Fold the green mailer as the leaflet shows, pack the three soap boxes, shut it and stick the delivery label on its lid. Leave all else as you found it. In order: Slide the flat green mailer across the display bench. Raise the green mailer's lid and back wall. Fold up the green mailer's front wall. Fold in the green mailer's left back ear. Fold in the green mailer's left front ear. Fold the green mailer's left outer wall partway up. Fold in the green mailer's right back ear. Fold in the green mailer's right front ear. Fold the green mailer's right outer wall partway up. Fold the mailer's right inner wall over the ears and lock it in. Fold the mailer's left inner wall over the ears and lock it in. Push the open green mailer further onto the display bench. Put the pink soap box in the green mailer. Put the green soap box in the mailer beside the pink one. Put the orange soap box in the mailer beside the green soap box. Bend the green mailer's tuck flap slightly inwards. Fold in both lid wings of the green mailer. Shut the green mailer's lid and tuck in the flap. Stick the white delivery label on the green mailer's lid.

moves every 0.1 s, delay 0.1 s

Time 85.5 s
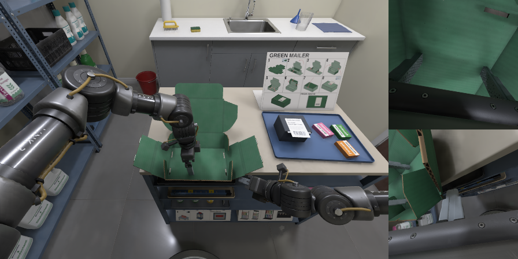C548 R549654323455567559582557497000e644586279 L501656345512599500503500600109e443556328 E500548

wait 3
R499500501
R498500501
hold
hold
R500501502
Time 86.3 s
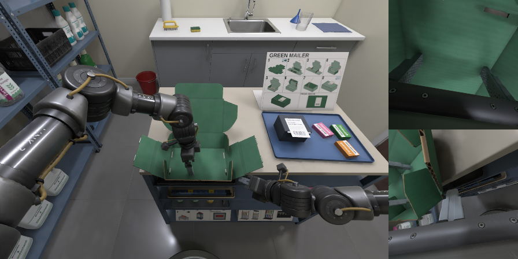C548 R549653323455567559582558497000e644586279 L501656345512599500503500600109e443556328 E500548

hold
R501500502 L498510497
R505498502499498502500 L498503497
R511495502497496504500 L498490497
R519491501494493507500 L499470498
R525488502491491510500 L499451501
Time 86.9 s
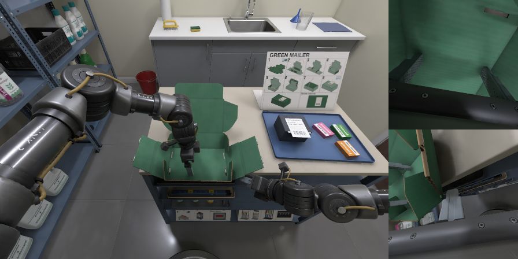C548 R551652322452567557580559498000e646583277 L501655343512599499504500600110e442555327 E500548

R528488506487488511500 L492446503499500501500e491457499
R525490515485485512500e509467500 L483452508498500503500e489461498
R516494527483483510500 L469463517496499505500e488468497
R506497535484483508500 L458476524494499506500
